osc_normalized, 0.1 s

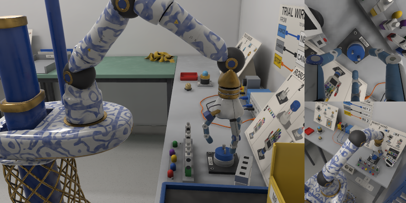R 547 -167 884, 1 0 -100, -22 97 0, 76, tips 0 -47 147, 39 23 147, -40 23 146. Base. Camera 378 -903 1311, -7 93 -37, 100 6 -4

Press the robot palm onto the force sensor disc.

[0.003, -0.074, 0.079, -0.002, -0.002, -0.112, -0.12, 0.000, 0.000, 0.000, 0.000, 0.000, 0.000, 0.000, 0.000, 0.000, 0.000, 0.000, 0.000]
